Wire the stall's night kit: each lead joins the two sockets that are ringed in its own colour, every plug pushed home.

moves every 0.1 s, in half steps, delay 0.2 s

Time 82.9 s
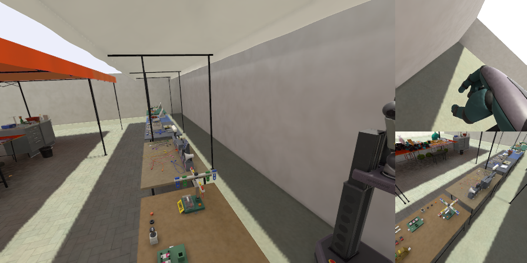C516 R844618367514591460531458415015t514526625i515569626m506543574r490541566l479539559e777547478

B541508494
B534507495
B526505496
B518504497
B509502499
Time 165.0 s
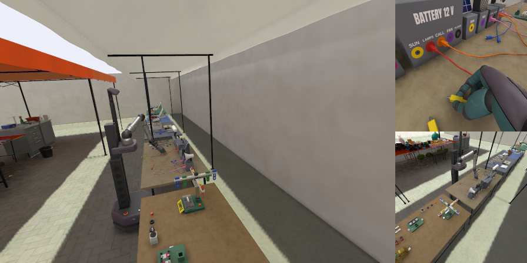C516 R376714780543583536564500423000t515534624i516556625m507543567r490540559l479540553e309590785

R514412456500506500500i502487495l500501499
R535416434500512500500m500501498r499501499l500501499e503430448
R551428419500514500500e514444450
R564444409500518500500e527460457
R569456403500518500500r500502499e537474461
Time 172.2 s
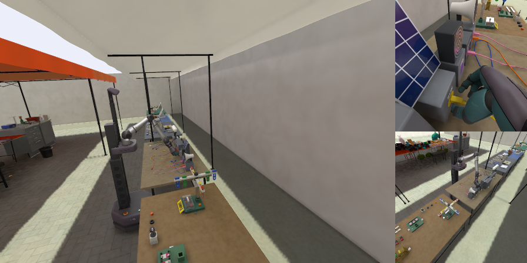C516 R429705726554583513523500403015t515526624i515568625m506544573r490540564l478539559e345591761

R420446535500494500500e427444528
R408454554500492500500
R402460567500490500500
R399464572500490500500
R399470575500490500500
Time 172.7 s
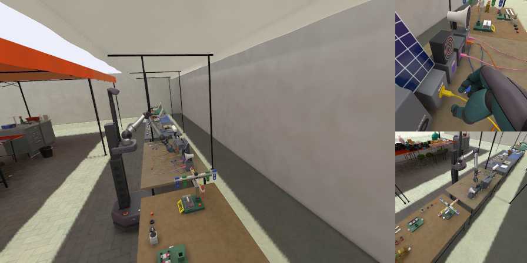C516 R416694731554583515526500404015t515526624i515568625m506544574r490540566l479539560e333580766

R398476574500490500500
R398480574500490500500
R398486577500488500500e424470505
R396492578500488500500e428476506
R396500578500488500500e432484511
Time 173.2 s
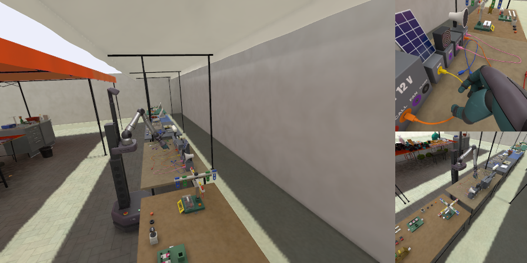C516 R394688747553583519533500406015t515526624i515568625m506544574r490540566l479539560e315569768

R396506575500490500500e440490512
R396514575500490500500e444498516
R398520574500490500500e447506519
R399526575500490500500e450514524
R400532574500490500500e453522530
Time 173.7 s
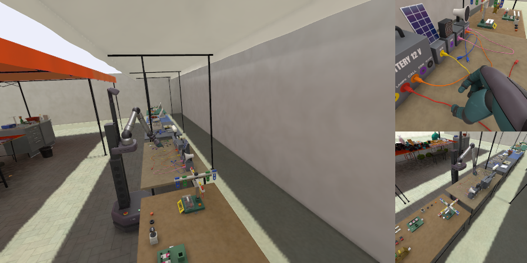C516 R372688764551583523541500409015t515526624i515568625m506544574r490540566l479539560e301566770

R402538572500490500500e454528534
R405544572500490500500e456536538
R417550565501490501500e462544541
R439558553501492501500e472552542
R466558534e484554540
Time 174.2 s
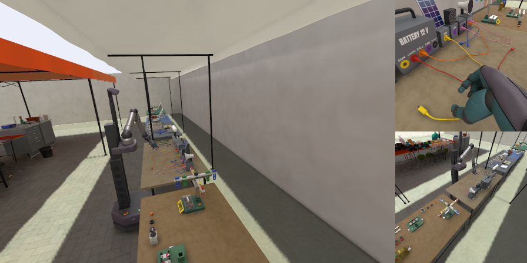C516 R351696781550583526548499412015t515526624i515568625m506544574r490540566l479539560e290571776

R488552519
R497538509
hold
R501508499
hold
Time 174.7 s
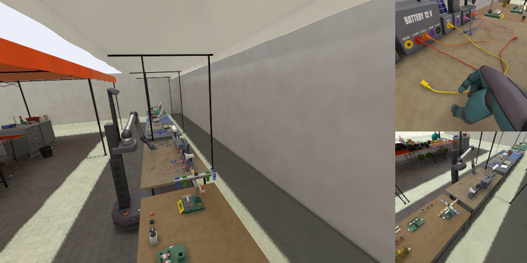C516 R343707789549583528551500414015t515526624i515568625m506544574r490540566l479539560e287581784

hold
hold
R514498502500504500500
R529498508500510500500
R553498514500520500500
R570498519500526500500
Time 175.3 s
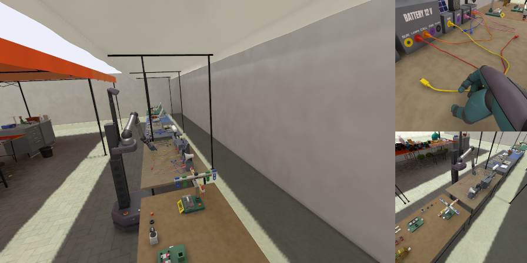C516 R343708789548583528550500414015t515526624i515568625m506544574r490540566l479539560e287582784

R584498524500532500500
R588500526500532500500e575528502
R583508523500528500500e564536505
R571520518500520500500e551544510
R551530513500512500500
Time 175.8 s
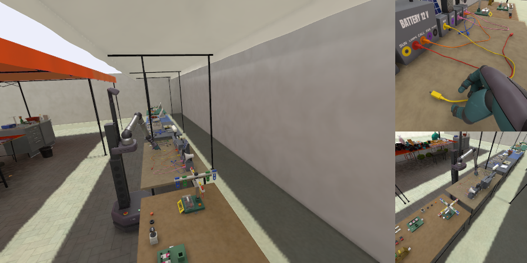C516 R358708793553583518533500406015t515526624i515568625m506544574r490540566l479539560e301585784

R536536509
R521534504
R513526501
R506516500
R501506499
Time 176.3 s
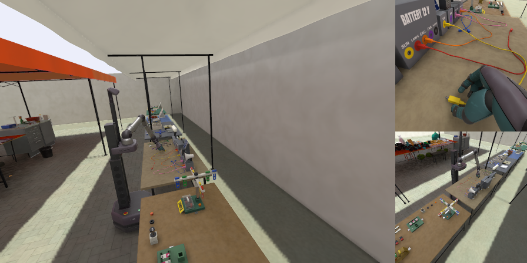C516 R369714796554583513524499403015t515526624i515568625m506544574r490540566l479539560e309594787

hold
hold
Rt499504500i500495500
hold
Ri500495500
Rt499504500i500494500
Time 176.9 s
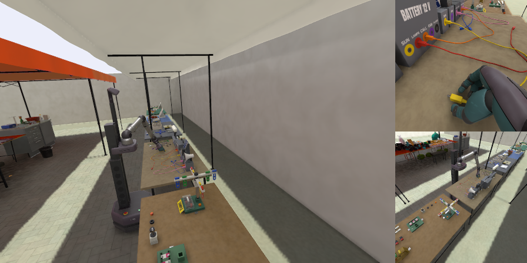C516 R370716797554583513524500403014t516526624i515568626m506544574r490540566l479539560e310595787

Rt499504500i500494500
Rt499504500i500494500
Rt499504500i501494500
Rt499505500i501494500
Rt499501500i501496500
